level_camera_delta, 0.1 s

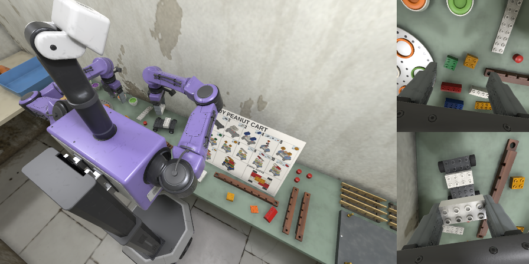R -205 731 724, 1 100 -1, -16 -1 -99, 63. L -466 746 822, 0 100 0, 87 -1 -50, 78. Base. Camera 896, 0 79 61, 100 0 0

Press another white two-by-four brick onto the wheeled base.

R489568506501500501490 L501500499 B500500500
